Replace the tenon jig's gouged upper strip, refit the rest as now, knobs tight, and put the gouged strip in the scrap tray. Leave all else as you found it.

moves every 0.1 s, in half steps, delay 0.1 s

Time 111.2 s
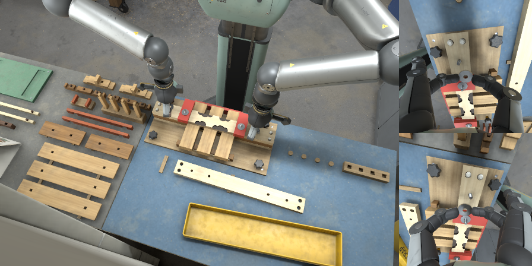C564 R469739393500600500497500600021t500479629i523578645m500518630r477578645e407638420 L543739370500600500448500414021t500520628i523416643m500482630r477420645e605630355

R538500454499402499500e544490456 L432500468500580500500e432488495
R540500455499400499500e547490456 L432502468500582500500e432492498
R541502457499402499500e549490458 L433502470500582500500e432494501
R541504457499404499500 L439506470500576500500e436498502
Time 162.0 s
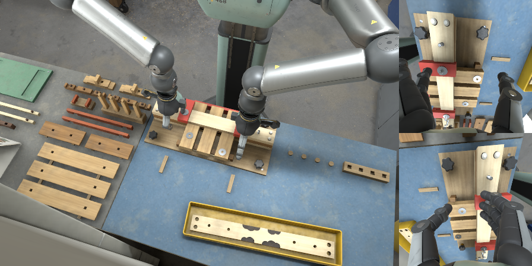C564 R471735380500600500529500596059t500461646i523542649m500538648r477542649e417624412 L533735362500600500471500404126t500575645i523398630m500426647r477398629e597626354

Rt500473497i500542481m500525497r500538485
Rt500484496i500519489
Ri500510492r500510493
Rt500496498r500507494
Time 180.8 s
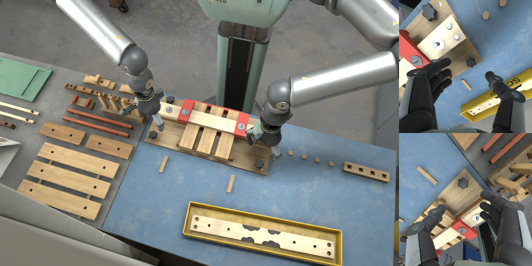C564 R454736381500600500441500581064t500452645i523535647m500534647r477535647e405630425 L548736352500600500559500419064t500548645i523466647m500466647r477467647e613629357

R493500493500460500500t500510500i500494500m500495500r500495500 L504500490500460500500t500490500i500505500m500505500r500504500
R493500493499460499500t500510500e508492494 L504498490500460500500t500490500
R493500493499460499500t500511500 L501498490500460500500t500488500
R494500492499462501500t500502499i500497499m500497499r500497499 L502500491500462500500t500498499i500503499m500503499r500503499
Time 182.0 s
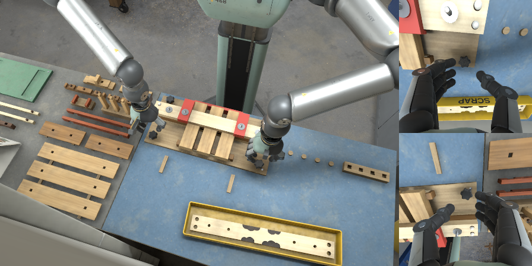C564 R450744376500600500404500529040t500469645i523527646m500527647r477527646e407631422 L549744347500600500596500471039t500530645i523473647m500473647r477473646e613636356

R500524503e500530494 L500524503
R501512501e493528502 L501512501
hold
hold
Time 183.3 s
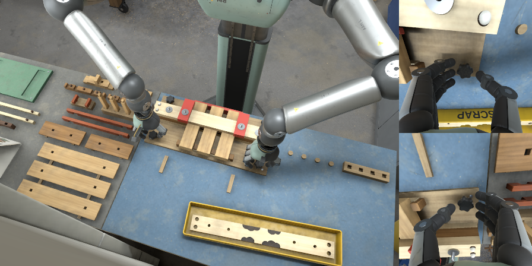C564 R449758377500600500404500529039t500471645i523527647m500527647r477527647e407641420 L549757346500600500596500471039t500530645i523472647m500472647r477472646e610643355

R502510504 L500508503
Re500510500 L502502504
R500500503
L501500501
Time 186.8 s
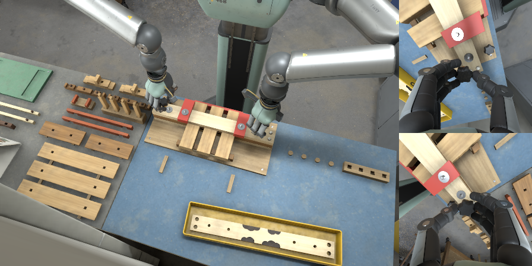C564 R464731397500600499429499430028t500478644i523517646m500524647r477517646e405626425 L549731371500600500566500576028t500521644i523483646m500475647r477484645e613630357

R503506503 L500508503
R500504500
hold
hold
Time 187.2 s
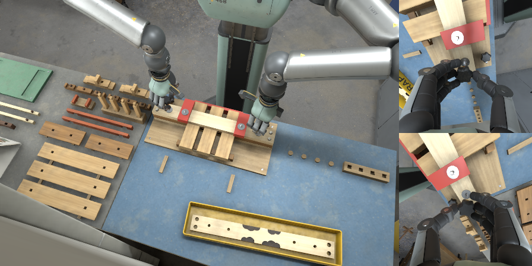C564 R465733398500600501436500423028t500478644i523517646m500524647r477517646e406626424 L549733373500600500558500582028t500521644i523483646m500475647r477484645e612631357

hold
hold
L501500501m500511497r500501500
hold
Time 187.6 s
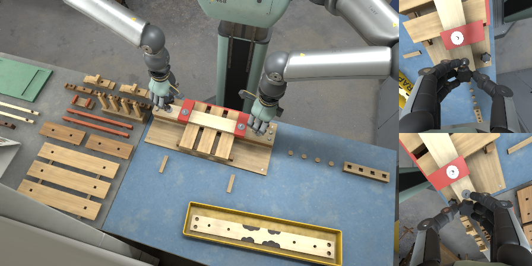C564 R465733398500600501435501424028t500478644i523517646m500524647r477517646e406627424 L549733374500600500558500581028t500521644i523483646m500475647r477484645e613631357

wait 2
R501498501 L501500501
R503498500 L501504501
R504500498t500506499i500499500m500488497r500499500 L501506501
R503506500
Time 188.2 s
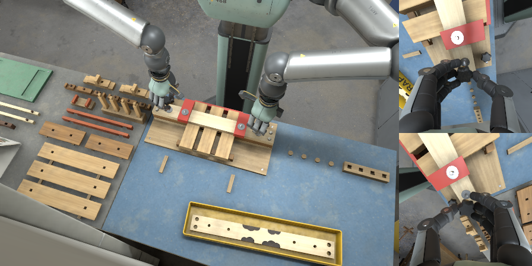C564 R466733398500600501435500424028t500478644i523517646m500524647r477517646e406626424 L549734373500600500558500581028t500521644i523483646m500475647r477484645e613632357

R501510501 L501502501
R500510503 L501506501
R500508503 L500508503
R500508503497500500500 L500508503
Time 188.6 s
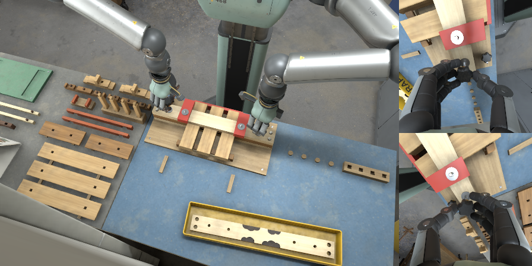C564 R466735398500600501435501424028t500477645i523516646m500523647r477516646e407628423 L549735373500600500558500581028t500521644i523483646m500475647r477484645e613633356

R501510501 L501510501
R500510503 L501510501
R500510503 L501510501
R500510503 L500510503
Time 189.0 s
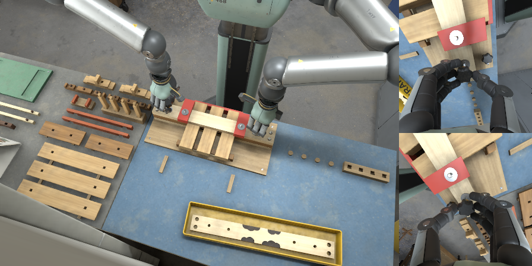C564 R466738398500600500435500424028t500477645i523516646m500523647r477516646e407629422 L549737373500600500558500581028t500521644i523483646m500475647r477484645e612634356

R501508501 L500510503
R501508501 L500508503
R501510501 L500508503
R500510503 L500510503
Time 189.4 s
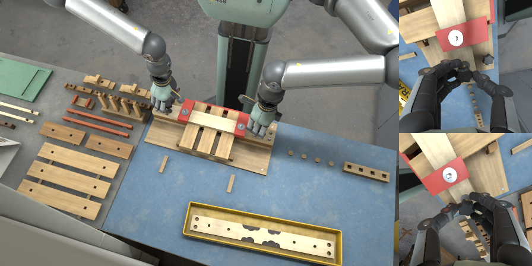C564 R466740398500600500435500424028t500477645i523516646m500523647r477516646e407631422 L549740373500600500558500581028t500521644i523483646m500475647r477484645e612636356

R500510503 L501510501
R501508501 L501510501
R501506501 L501506501
L500502503
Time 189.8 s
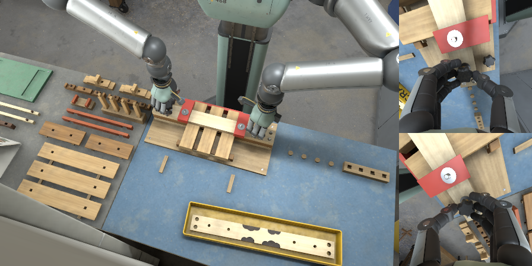C564 R466742398500600500435500424028t500477645i523516646m500523647r477516646e407633421 L549742373500600500558500581028t500521644i523483646m500475647r477484645e611638355

R501500501
hold
hold
R501500501500548500500t500508498e501502499 L501500501500548500500e494492500
R501502501500596500500t500509497i500499499r500499499 L501502501500598500500t500493498i500501500m500511497
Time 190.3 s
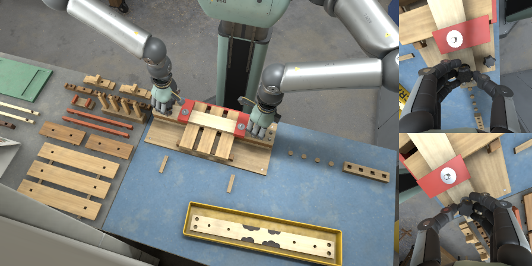C564 R466743398500600500435500424028t500477645i523516646m500523647r477516646e407633421 L549742373500600500558500581028t500522644i523483646m500476647r477484645e611638355

R501502501500614500500i500498499r500498499 L501502501500616500500
R501502501501618501500m500488496e497512500 L500500503501616499500e491488498
R501502501501618501500 L499500501501618499500
R500502503500616500500 L499500501500618500500e489488501
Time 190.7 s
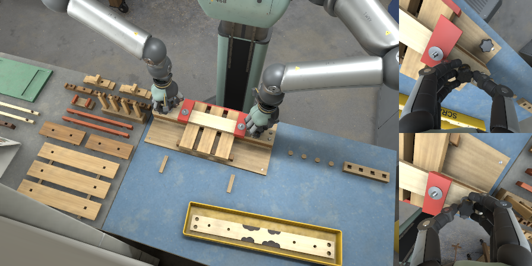C564 R466743398500600500400500492028t500478645i523515645m500524647r477515645e406635421 L549743373500600500599500516028t500522644i523484645m500476647r477484645e610635355

R500500503500618500500e497510503 L499500504500618500500
R500500503500618500500 L499500504500618500500
R502500504500618500500 L499500504501620499500
R502500504500618500500 L500500506501618499500e487488499
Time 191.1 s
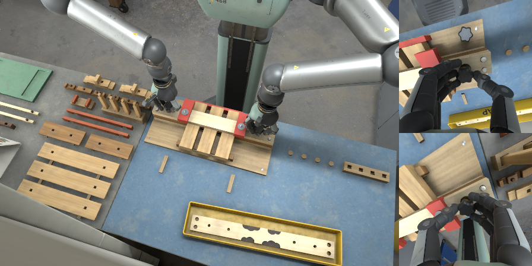C564 R466743398500600500430500571028t500478644i523514645m500524647r477515645e405637422 L549743373500600500575500434028t500523645i523484645m500477646r477484645e609633355

R503500503500618500500 L500502506500618500500
R503500503500618500500e499508499 L500500506500618500500e489486501
R504500504500616500500 L500500506500618500500t500490498m500508498
R504500504500616500500 L500502506501618499500e503512497
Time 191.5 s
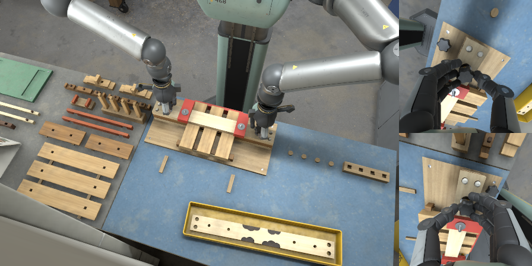C564 R465743398500600500511500599028t500478644i523514645m500524647r477515645e405640423 L549743373500600500497500400028t500524645i523484645m500478646r477484645e607630356

R504500504501618499500 L502500504501618499500
R504500501500616500500e500512500 L503500505500616500500
R504500501500616500500 L502502507500618500500
R504500501500618500500e501508499 L502502507501620499500e496504499
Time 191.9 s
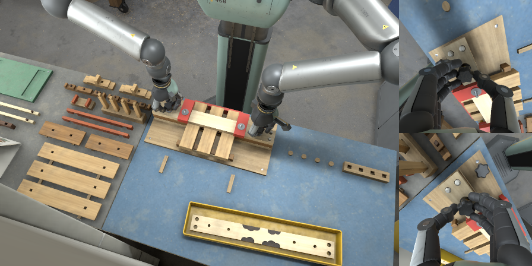C564 R465743398500600500583500556028t500477645i523514645m500523647r477514645e404642424 L549743373500600500421500439028t500523645i523484645m500477647r477484645e608630355

R506500500500618500500 L503502505501618499500e501512499
R506500500500618500500e507490493 L503502505501618499500
R504500498500618500500e505490494 L504502504501620499500
R503500500500618500500 L504502504501618499500
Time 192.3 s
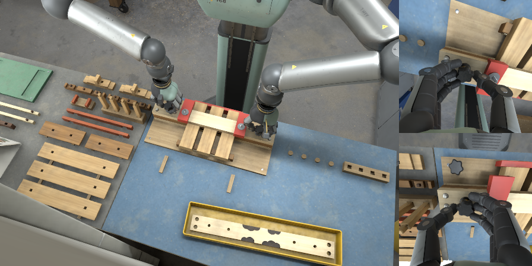C564 R465743398500600500596500472028t500477645i523514645m500522647r477514645e404642424 L548743373500600500403500523028t500522645i523484645m500476647r477484645e607630355

R503500500500618500500e500508503 L504502504500616500500e508514500
R503500500500618500500 L504502504500618500500
R504500498501616501500 L506502503501618499500t500492497m500511497
R501500499501608501500e501508499 L504500501500610497500
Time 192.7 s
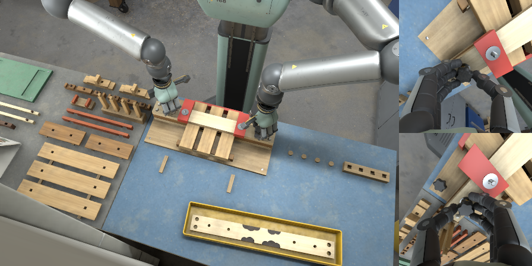C564 R466743398500600500539500408028t500477645i523514645m500522647r477514645e404643424 L548743373499600500456500590028t500521645i523484645m500476647r477484645e608630355

R501500499500570500500 L504502501500570500500
L504502501500526500500
R503500500499504501500
hold
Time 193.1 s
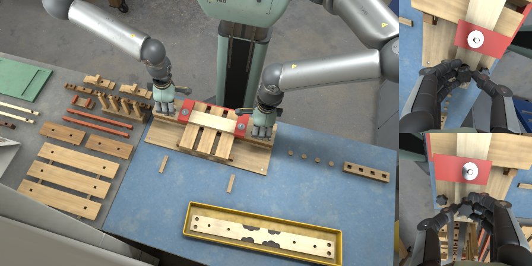C564 R466743398500600500488500401028t500477645i523514645m500522647r477514645e404644424 L549743374500600500508500600028t500521645i523484645m500475647r477484645e607629355

hold
R500500500500492500500t500507498m500492498 L503500500500492500500t500495499m500509498
R499500501500486500500t500503499m500497499 L504500498500486500500t500498500m500503500
R499500501500488500500t500499500m500501500 L504502498500486500500t500501500m500499500
